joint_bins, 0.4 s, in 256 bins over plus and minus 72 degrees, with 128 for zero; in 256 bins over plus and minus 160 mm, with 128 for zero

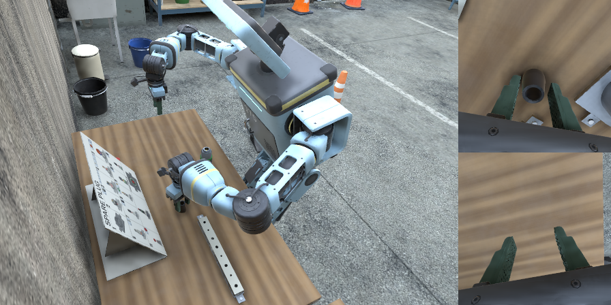R joints 116 71 -93 121 -89 90 -128, 411 -339 166, 0 -1 -100, -1 -100 1, 52. L joints 99 30 -95 103 75 -81 11, 452 106 30, 0 1 -100, -91 -42 0, 38. Torso joints 437. Base. Camera 669 788 954, -37 -64 -67, -90 43 8

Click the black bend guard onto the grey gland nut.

128 128 128 128 128 128 128 121 127 128 127 127 127 129 128 88 128 128 128 128
